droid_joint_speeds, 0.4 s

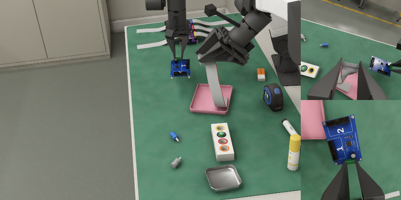R joints -3 16 94 69 87 88, 408 -267 88, 2 5 -100, 100 -2 2, 19. L joints 73 32 67 70 135 -100, 339 -86 190, 72 8 -69, 18 -98 7, 37. Camera 356 1004 798, 10 -82 -56, -99 -6 -10

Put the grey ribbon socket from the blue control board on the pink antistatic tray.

[-0.49, 0.28, -0.14, -0.09, -0.14, -0.29, 0.88, -0.11, 0.27, 0.00, -0.06, -0.54, -0.03, 0.64]
